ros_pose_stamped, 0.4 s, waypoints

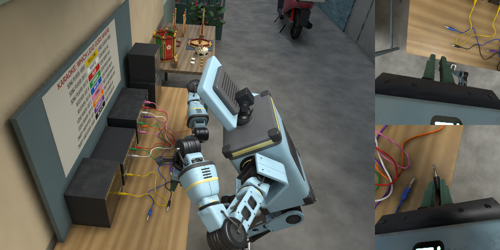R 371 -237 803, 25 -56 -79, -92 -40 0, 13. L 406 326 1058, 23 0 -97, 1 -100 0, 12. Base. Camera 312 1086 1934, 5 -80 -60, -99 -10 4
right_pose: {position: {x: 0.3714, y: -0.2372, z: 0.8032}, orientation: {x: 0.792, y: -0.517, z: 0.272, w: 0.178}}
right_gripper: {position: 0.0125}
left_pose: {position: {x: 0.4057, y: 0.3259, z: 1.0576}, orientation: {x: -0.993, y: -0.003, z: -0.118, w: 0.000}}
left_gripper: {position: 0.0115}
base: {forward: 0.0000, left: 0.0000, turn_left: 0.000}

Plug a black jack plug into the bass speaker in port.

right_pose: {position: {x: 0.4381, y: -0.2715, z: 0.9035}, orientation: {x: 0.867, y: -0.378, z: 0.298, w: 0.127}}
right_gripper: {position: 0.0000}
left_pose: {position: {x: 0.4056, y: 0.3259, z: 1.0579}, orientation: {x: -0.993, y: -0.003, z: -0.118, w: 0.000}}
base: {forward: 0.0002, left: 0.0000, turn_left: 0.000}
